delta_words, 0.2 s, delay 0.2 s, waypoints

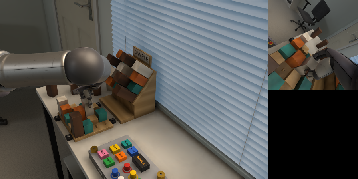R -191 585 875, 0 100 1, -54 0 84, 31, tips 13 16 104, 20 60 105, 5 60 105, -9 36 47. Base. Camera 1390, 0 51 86, 100 0 0

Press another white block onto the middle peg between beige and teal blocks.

R down 6 cw 1 close 14t502535487i498482495m499482493r500500501 B500499500
